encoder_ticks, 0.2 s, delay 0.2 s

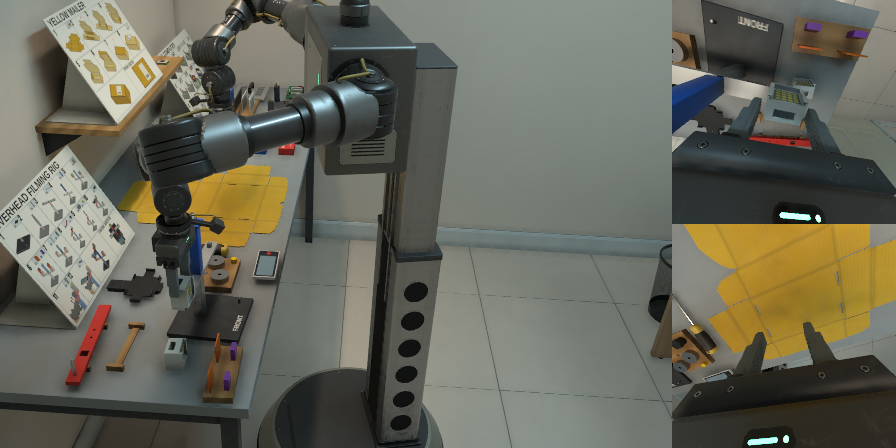R joints 98 69 -125 129 -66 -15 -13, 340 -420 188, 0 0 -100, -36 -93 0, 53. L joints 92 31 -117 116 -66 -9 -24, 440 226 178, 0 0 -100, 27 96 0, 62. Torso joints 861. Base. Camera 338 1418 1002, -16 -85 -50, -99 16 4
3162,2832,624,3513,1300,1881,1896,53,3095,2405,714,3364,1302,1941,1774,62,861,0,0,2048

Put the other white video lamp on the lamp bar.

3162,2831,624,3510,1301,1883,1895,53,3120,2364,713,3181,1244,2152,1676,65,861,0,0,2048
